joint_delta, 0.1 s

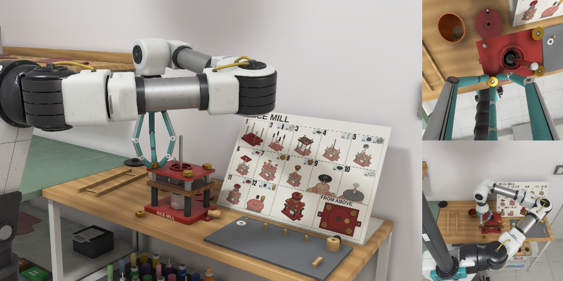R joints 97 55 -82 123 -84 100 25, 388 -174 138, 2 -4 -100, -73 -69 1, 19, tips 0 -15 198, 13 8 199, -15 9 199. Torso joints 326. Base. Camera -531 -906 471, 83 50 -22, 52 -85 2

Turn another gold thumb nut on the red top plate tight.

R509501490503500495877485t500514495i481490491m518488493 B500500500
